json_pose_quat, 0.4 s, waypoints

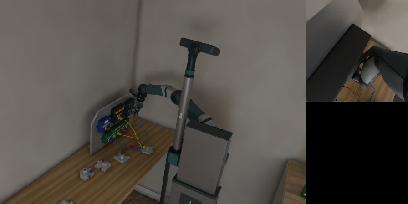R 268 685 980, -55 22 -81, 83 0 -56, 0, tips 16 36 105, 19 56 108, 7 45 63. Base. Camera -1434 -299 2020, 82 39 -42, 48 -87 11
{"arm": {"position": [0.268, 0.685, 0.980], "rotation": [0.279, -0.695, -0.649, 0.133], "gripper": 0.000, "thumb": [0.016, 0.036, 0.105], "index": [0.019, 0.056, 0.108], "middle": [0.007, 0.045, 0.063]}, "base": [0.000, 0.000, 0.000]}

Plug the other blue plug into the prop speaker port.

{"arm": {"position": [0.268, 0.695, 0.982], "rotation": [0.277, -0.697, -0.648, 0.132], "thumb": [0.021, 0.059, 0.090], "index": [0.024, 0.032, 0.089], "middle": [0.007, 0.046, 0.062]}, "base": [-0.001, 0.000, 0.000]}
